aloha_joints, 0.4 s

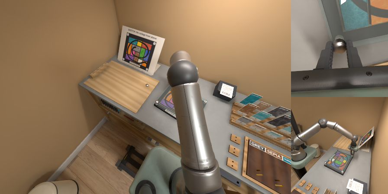R joints -46 54 -30 73 28 60 116, 597 313 58, 0 0 -100, -97 24 1, 23. Torso joints 509. Base. Camera -6 188 689, 49 30 -82, 53 -85 0
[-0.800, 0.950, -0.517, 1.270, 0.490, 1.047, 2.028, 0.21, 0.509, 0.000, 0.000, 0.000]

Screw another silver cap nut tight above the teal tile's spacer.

[-0.872, 0.987, -0.658, 1.277, 0.627, 1.078, 2.692, 0.00, 0.509, 0.000, 0.000, 0.000]
